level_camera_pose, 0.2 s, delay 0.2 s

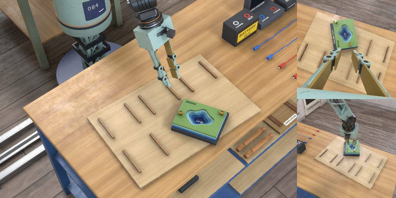R 17 1277 1119, 25 94 -23, -66 0 -75, 40. Camera 1500, -4 78 62, 100 5 0
R504819530525594477434500425040

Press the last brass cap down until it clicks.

done
